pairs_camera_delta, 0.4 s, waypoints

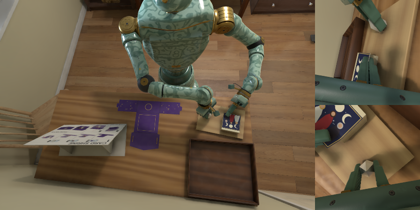R 295 57 965, 36 51 78, -68 72 -16, 27. L 396 52 939, -55 81 20, 20 -11 97, 0. Base. Camera 996, -12 -32 -94

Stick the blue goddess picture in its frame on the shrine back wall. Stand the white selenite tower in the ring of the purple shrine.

R: position x=-22 y=-15 z=-39 rotation rx=-0.8 ry=+0.8 rz=-1.3 grip=-3 | L: position x=-1 y=+1 z=-7 rotation rx=+16.8 ry=+3.2 rz=-3.1 grip=-1 | base forward=+0 left=+0 turn_left=+0.0
